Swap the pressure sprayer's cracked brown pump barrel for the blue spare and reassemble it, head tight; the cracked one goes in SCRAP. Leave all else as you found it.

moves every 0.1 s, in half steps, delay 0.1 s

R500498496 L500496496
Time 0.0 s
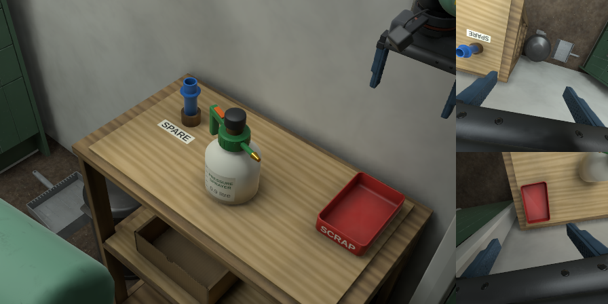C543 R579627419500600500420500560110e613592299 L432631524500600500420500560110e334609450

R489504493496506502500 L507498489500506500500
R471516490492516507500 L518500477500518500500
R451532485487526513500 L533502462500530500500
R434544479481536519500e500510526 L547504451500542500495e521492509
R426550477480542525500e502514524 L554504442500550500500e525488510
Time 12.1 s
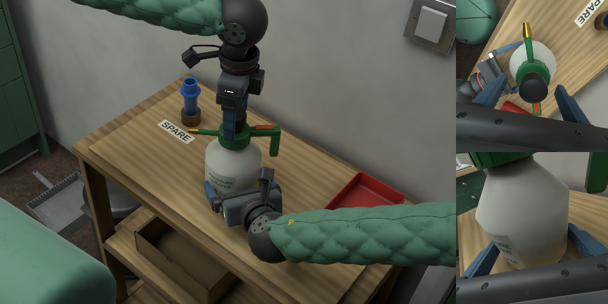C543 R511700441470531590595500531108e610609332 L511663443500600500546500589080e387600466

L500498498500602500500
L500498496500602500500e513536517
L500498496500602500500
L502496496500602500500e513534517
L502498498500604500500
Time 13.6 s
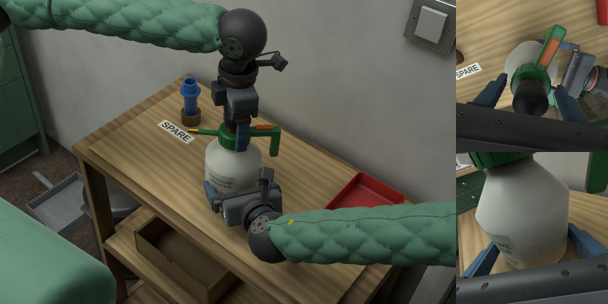C543 R511700441470531590595500531108e610608332 L511671443499600500521500402080e390623476

hold
L500496498500500500460
L500496498500500500460
L500498498500500500460
L502498498502500500460
L502498496500500500490
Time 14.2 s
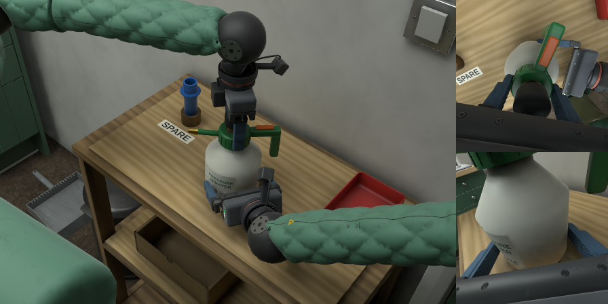C543 R511700441470531590595500531108e610609332 L511671443500600500519500402061e390623476

L502498496500500500490
L500498496500498500490
L500498496502464500500
L502498496502422500500e506484496
L502498496500400500500
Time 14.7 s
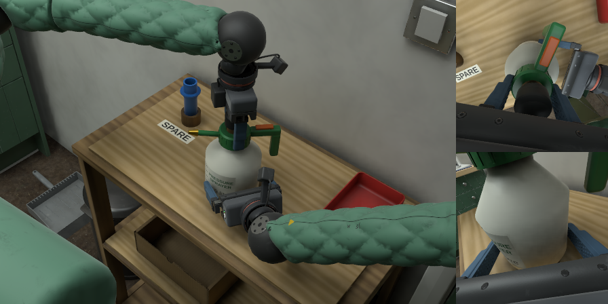C543 R511700441470531590595500531108e610609331 L511671443500600500538500407061e389621475

L500498496502394500500e504478494
L500498498500394500500
L500498498500396502500e505476492
L500498498500396502500
L500498496502396502500e509474491
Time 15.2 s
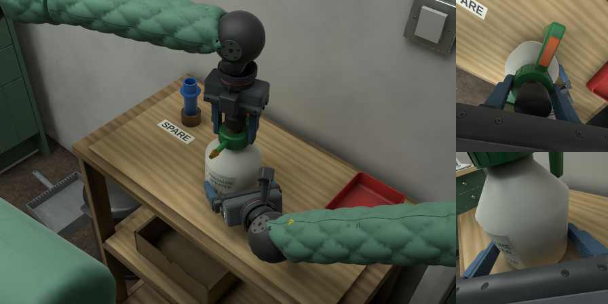C543 R511700441470531590595500531108e610608331 L511671443501600499598499481061e388615473

L500498496500394502500
L500498496500396502500e509470489
L500498496500396502500
L500498496500396502500e511474489
L500498496500396502500
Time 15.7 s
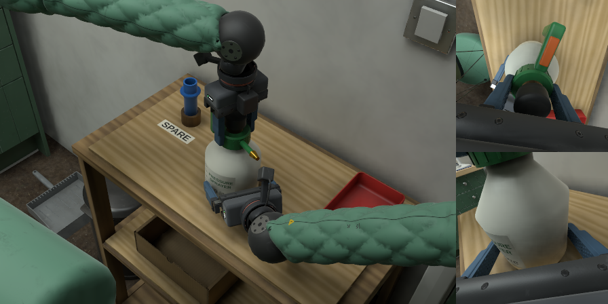C543 R511700441470531590595500532108e610609332 L511671443501600500569499572061e387606469

L500498496498394502500e511470487
L500498496498396502500
L500498494498394502500e513468485
L500498496498394502500
L500498494498396502500e513468485
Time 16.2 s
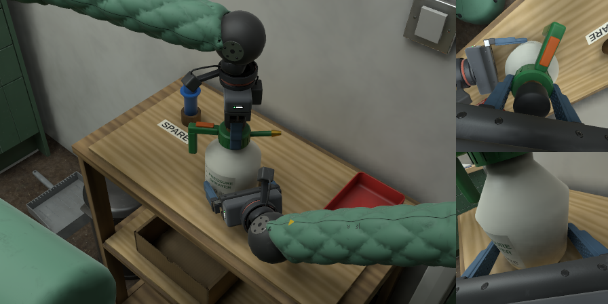C543 R511700441470531590595500532108e610609331 L511671443500600501476499597061e388597464

L500498494498396500500
L500498494498394500500e513466481
L500498494498396500500
L500498494498394500500e514462477
L500498494498394500500
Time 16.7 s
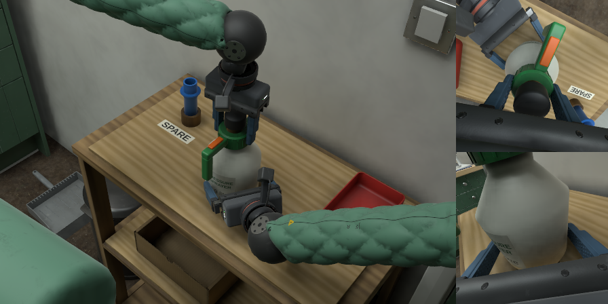C543 R511700441470531590595500531108e610609331 L511671443500600501405499533061e389585457

L500498494498398500500e518462475
L502498494500398498500
L502498494500398498500e522458470
L502498494500394498500
L502498496500396498500e525454462
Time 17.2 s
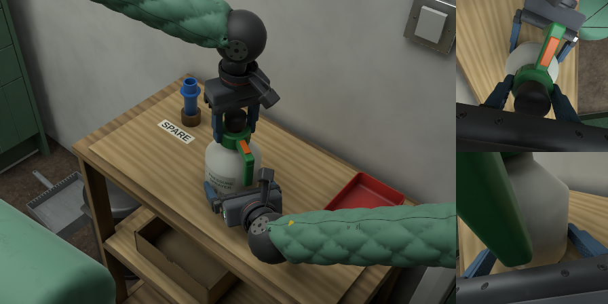C543 R511700441470531590595500531108e610609332 L511671443499600500421500439061e392572448

L502498496500432500500
L502498496500474500500
L500498496
hold
L500498496500502500519
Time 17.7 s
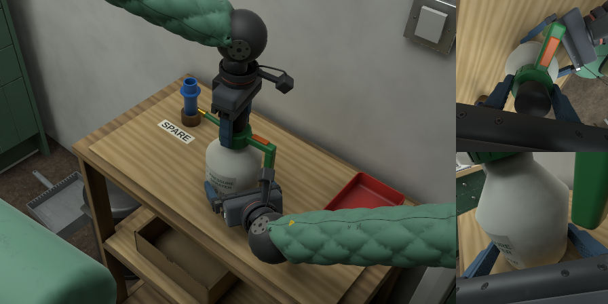C543 R512700441470531590595500531108e610609332 L511671443500600500452500412061e393567444

hold
hold
hold
L500494498
L500470498500512500500e494526525
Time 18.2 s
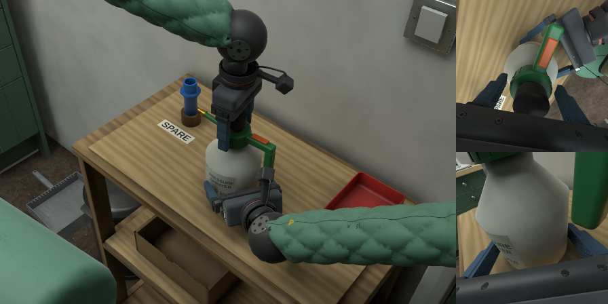C543 R511700441470531590595500531108e610609332 L511670443499600500452499412080e394567444

L500442498500530498500e480540535
L500450498500560498500e487546537
L500480498500586500500e499550540
L500496498500596500500e505552542
L500498498500602500500
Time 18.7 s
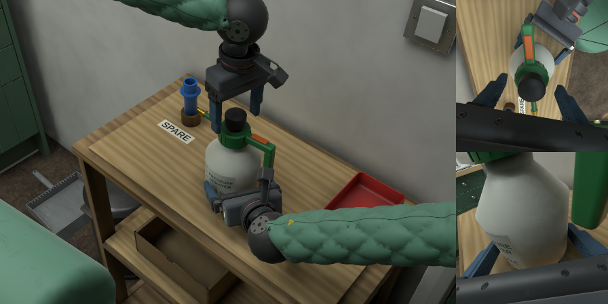C543 R511700441470531590595500531108e610609332 L511662443500600500410500456080e388578452

L500498498500602500500e507552540
L500498498500600500500
L500498496500600500500e510546531
L500498496500602500500
L502496496500600500500e512542527
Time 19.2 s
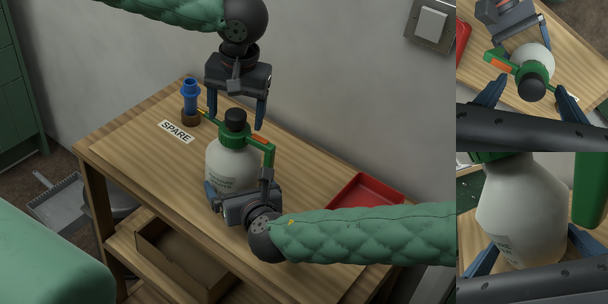C543 R511700441470531590595500531108e610609332 L511662443500600500413500549080e387591461

L500498498500602500500
L500498498500600500500e512540523
L502498496500600500500
L502496496500600500500e512538521
L500500498500598500500
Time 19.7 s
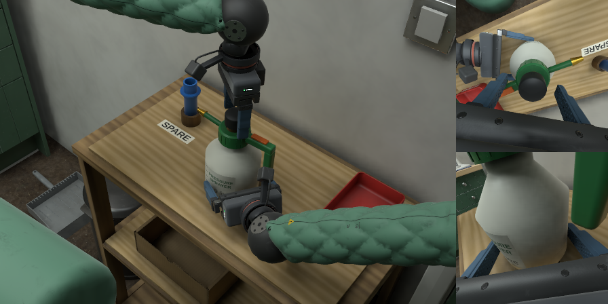C543 R511700441470531590595500531108e610608332 L511662443500600500492500600080e387601467

L500514498500578500500e511536519
L500534498500554500500e511534517
L500538496500540500500e511532515
L500530496500536500500e513528513
L500514496500524500500
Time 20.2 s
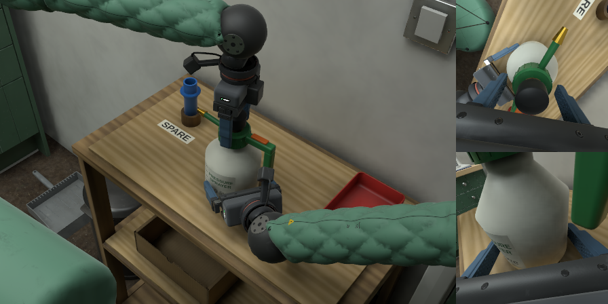C543 R511700441470531590595500531108e610608332 L511670443500600500545501589080e388608470

hold
hold
L502498498502500500460
L502498498502500500460
L500498496500500500460
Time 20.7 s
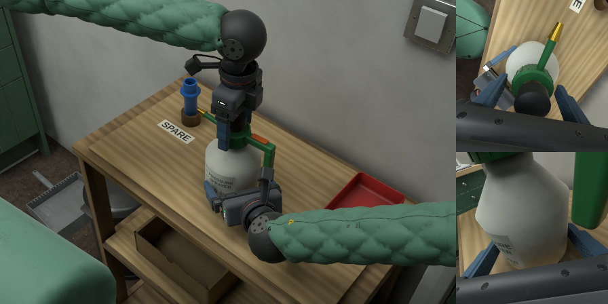C543 R511700441470531590595500531108e610608332 L511671443500600500548500587061e388609471

L500496496500500500460
L500496496500496500490
L500496496500464500490
L500496496500424500490e508484493
L500496496500402500500e509472487
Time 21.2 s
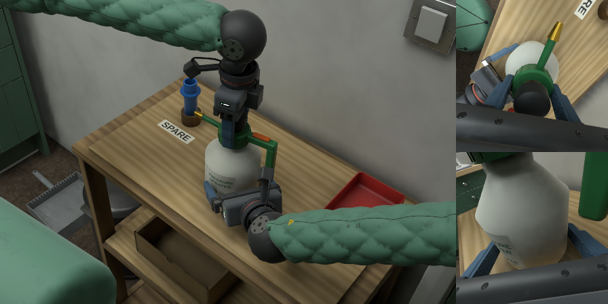C543 R511700441470531590595500531108e610609332 L511671443500600500522500597061e388607470

L500496496500396500500
L500496496500398500500e509472487
L500496496498396500500
L500496496498396500500e509470485
L500496496500398500500
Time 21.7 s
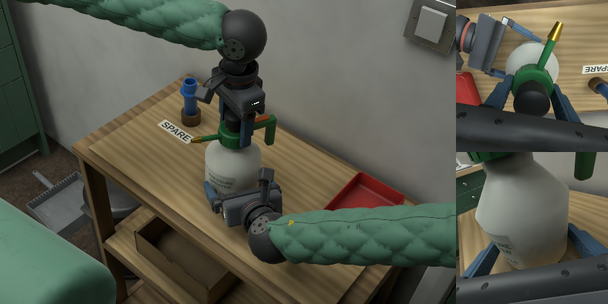C543 R511700441470531590595500531108e610609331 L511670443500600500431500572061e388598465

L500494494500398500500e513466483
L500494496500398500500
L500494496498398500500e513464479
L500494496498398500500
L502492494500396500500e516460475
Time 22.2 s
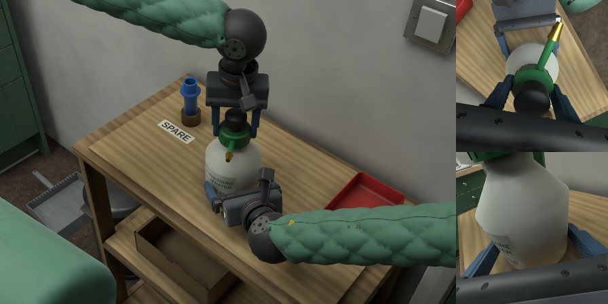C543 R511700441470531590595500531108e611609331 L511670443500600500401500484061e389587459

L502492494500396500500e518458473
L502492496500396500500e518460473
L500492496498400500500e518460473
L500492496500434500500
L500494496500474500500
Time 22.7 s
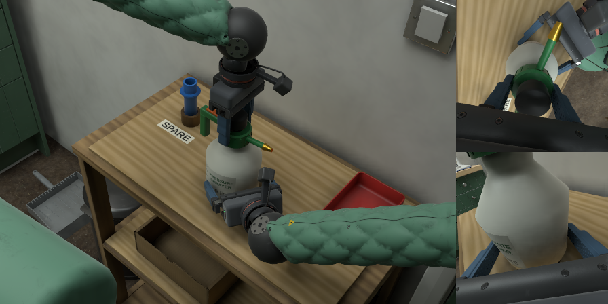C543 R511700441470531590595500531108e610608332 L511669443499600500449500414061e391575450

L500498498500494500500
hold
hold
L500474496
L500450496
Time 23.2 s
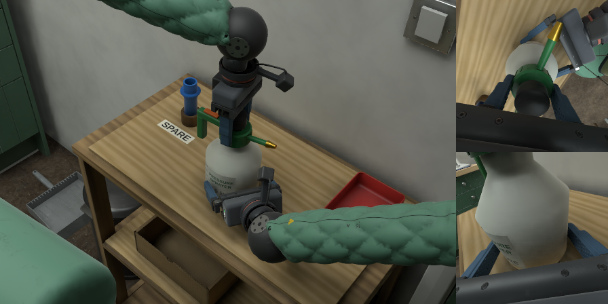C543 R511700441470531590595500531108e610608332 L511668443499600500452500412061e391574450

L500430498
L500418498e495486486
L502412498e497480482
R500498498500500500510 L502412496e499482484
L500416496e501484486
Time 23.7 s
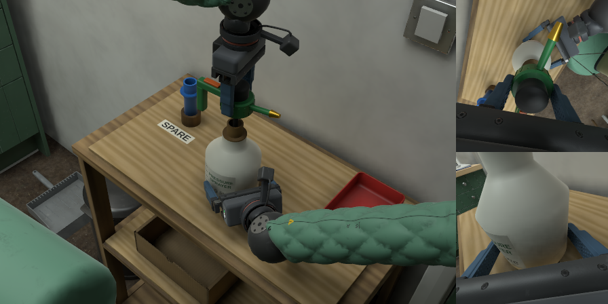C543 R511700441470531590595500531108e610608332 L511647443500600500452500412061e386569445

L498416496e501486486
R500496498 L485426487500504500500e491490489
R502494494 L470444476500508500500e479494491
R505480482 L449468460500510500500e460502495
R510464469 L430486447500514500500e445528514
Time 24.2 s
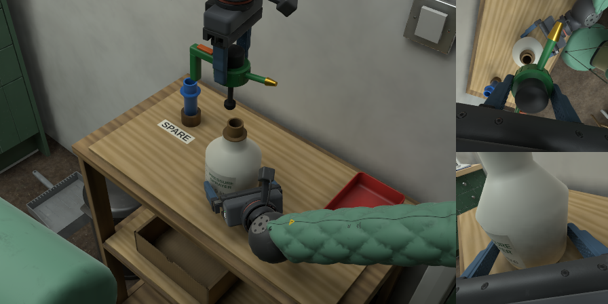C543 R512698439470531590595500531110e611607330 L505630438500600500447500415061e378566440

R508440471 L420494440500516500500e440548528
R507420483 L418496440500518500500e439540516
R502406496 L417498438500518502500
R498400504500500500463e469424460 L419496436500516502500
R499404508 L417496436498518500500
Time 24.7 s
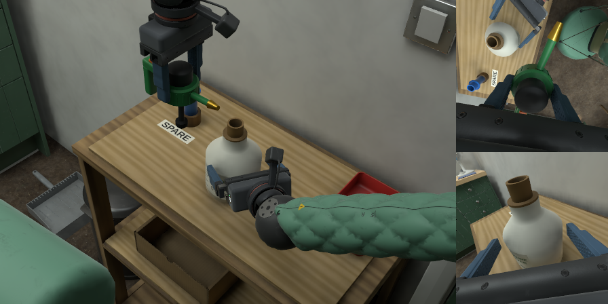C543 R513677436470531590595500531110e606589316 L482630421500600501434501425061e358575441

R497418508500500500460 L420496440498518500500
R496440506 L428498445500516502500e452540507
R498460504 L441498454500512502500e464532505
R502480502 L457498465498508502500
R502492498502500500460 L474496474498506502500e489522513
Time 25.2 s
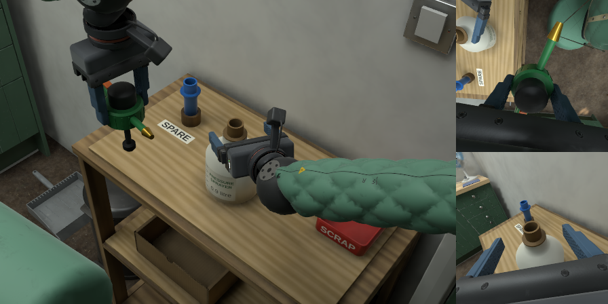C543 R513663438470531590595500531076e601578309 L464630408500600500425500434061e343583440

L487496485500504500500
hold
hold
hold
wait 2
L502498496
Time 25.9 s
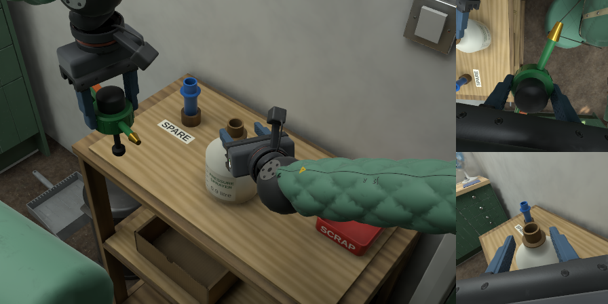C543 R513663438470531590595500531057e601579309 L463630407500600500424500435061e342586441

hold
hold
L500496496
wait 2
R495502512
R490508529
R488510533
R492508527
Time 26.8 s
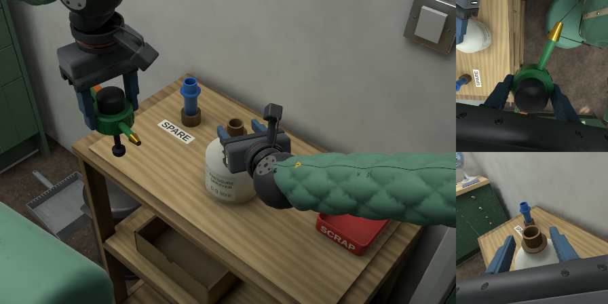C543 R511665443470531590595500531057e600580316 L463630407500600500424500435061e342586441

R495502512
R498498500500500500500
hold
R500496496500500500460
R500498498500500500460
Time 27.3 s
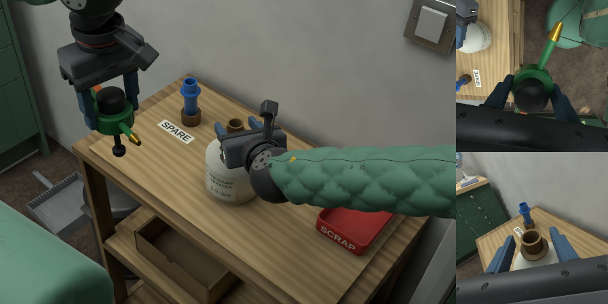C543 R510665445470531590595500531057e599580318 L463630406500600500424500435061e342585441

R502498498500500500460
R502496498500500500461
R500496496
hold
hold
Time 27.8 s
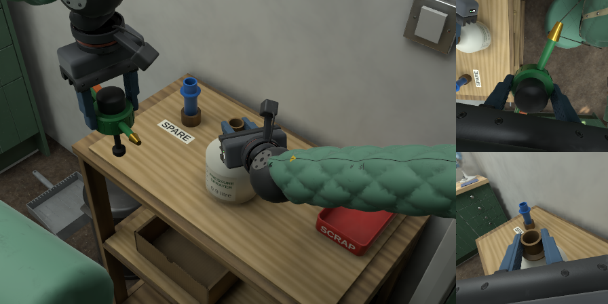C543 R510666445470531590595500531030e599580318 L463630407500600500424500435061e342585441

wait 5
R502496496
hold
hold
hold
R500472496
R500446496
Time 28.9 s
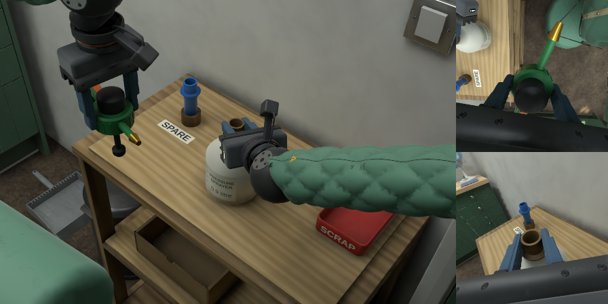C543 R510663445470531590595500531030e598579316 L463630407500600500424500435061e342585441

R500424496
R500412498
R500408498
R502418496500498500500
R511444491492488497500
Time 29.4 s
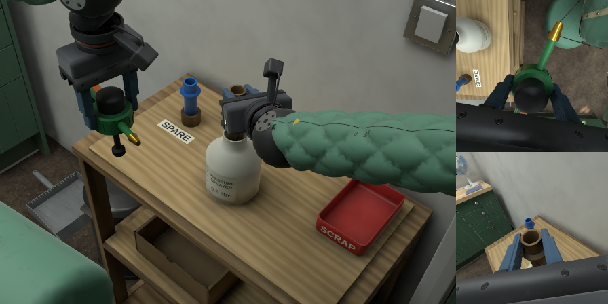C543 R510642445470532590595500532030e590564303 L462630406500600500424500435061e342585441

R521470482483478493500
R530496474477466490500
R538512467473458484500
R544518465469452480500
R542516465470452478500
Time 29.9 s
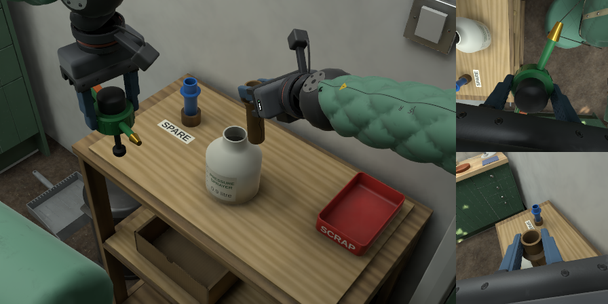C543 R519641438449555566579500562030e590562293 L463630407500600500424500435061e343585441

R542516465474454476500
R543518463476454474500e522526525
R547522461478452469500e542550533
R551524462480452469500e549558537
R552528464484454467500e527538540
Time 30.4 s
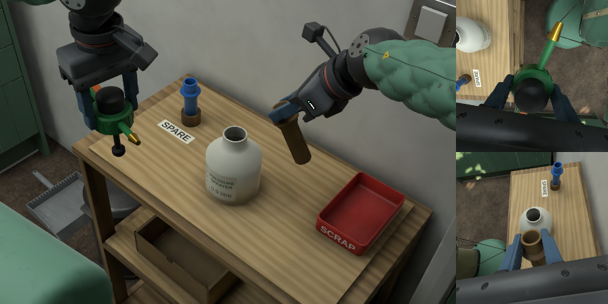C543 R532646429446579527544500590030e597569297 L463630407500600500424500435061e342586441

R550530466487452465500e507518542
R548534467489452465500e515528539
R550538468493452464500e515526535
R552548470497452464500
R552554472499454462500
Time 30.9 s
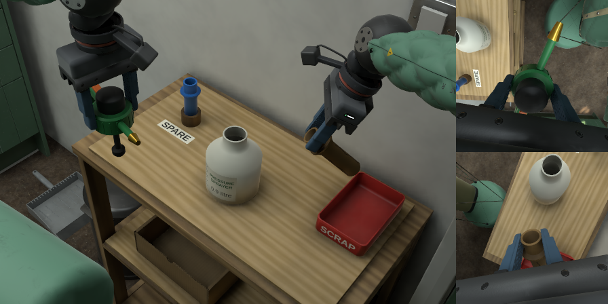C543 R546657421469595501500500600030e599574303 L463630407500600500424500435061e342585441

R550564474503454464500e518530523
R550572476507452463500e527540518
R555582478510452465500e523534510
R551578478512454465500e532544504
R543568481514460471500e536546497
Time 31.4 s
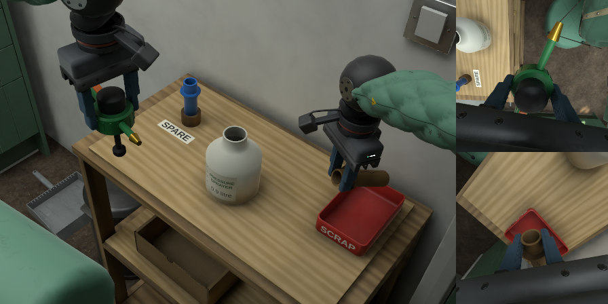C543 R561678415503600501457500590030e605582304 L463630407500600500424500435061e342586441

R537560485514464477500e538548493
R527542488511472481500e538554493
R518528493507482487500e528542498
R510512495506492496500
R502500498502498498500
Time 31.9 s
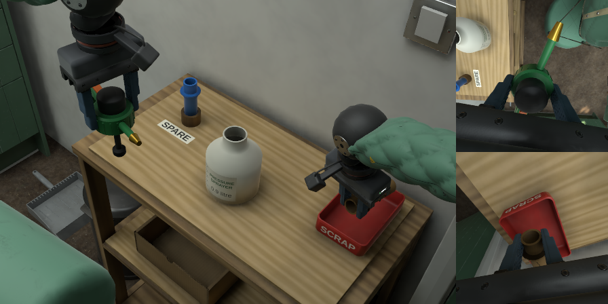C543 R568689413516598513438500578030e613591300 L463630407500600500424500435061e342586441

hold
hold
hold
hold
R500520496
R498542494502502502500
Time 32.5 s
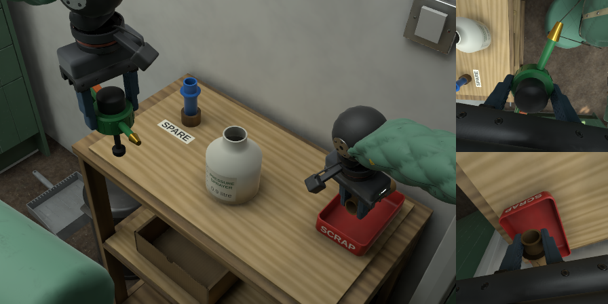C543 R568689413517598513438500579030e613592301 L463630407500600500424500435061e342586441

R498548496e508522522
R500540496500502500500e504518524
R500530496e509526519
R500522496500500500516e515532513
R500512496e511524511
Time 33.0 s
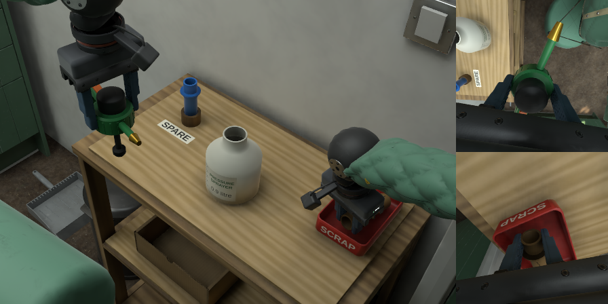C543 R567701413516598513439500579030e615598304 L463630407500600500424500435061e342586441

hold
hold
hold
hold
hold
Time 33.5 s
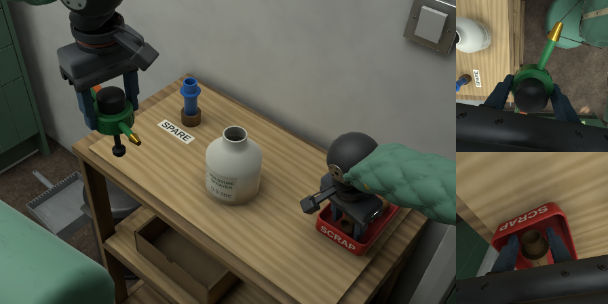C543 R567702413516598512439500579046e616598305 L463630407500600500424500435061e342586441

hold
R500472498
R500446498
R492422505500504500500
R483412515500506500500e478466508
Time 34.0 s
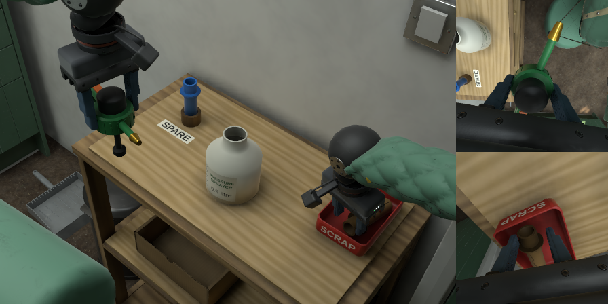C543 R567694413516598512439500580046e615595302 L463630407500600500424500435061e342586441

R464418533498512502500e466460536
R449428550498520504512e456462563
R440434560498522504500e451466576
R436438563498524504500e450470580
R434444563498524504500e446474582
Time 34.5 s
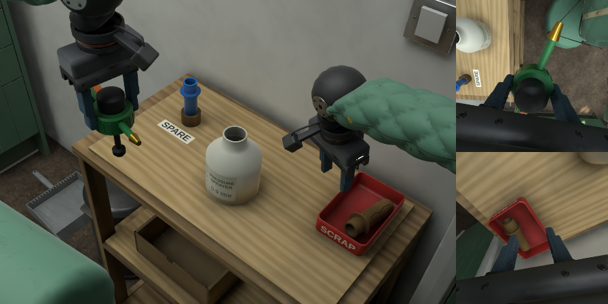C543 R555674425515598508453500588058e602583316 L463630407500600500424500435061e342586441

R434450565498524504500e444478582
R433460567498526504500e444486586
R429470569500528506500e442492588
R427482571500526506500e438498591
R425486573500526506500e434504593
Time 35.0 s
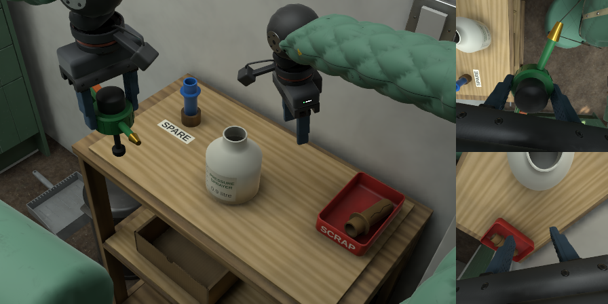C543 R536664444512599503476500597058e585578337 L463630407500600500424500435061e343585441

R423490574500528506500e434510591
R425494573500528506500e434516589
R427498571500528506500e432518585
R427500571502528506500e430522583
R425504573502528506500e428528583
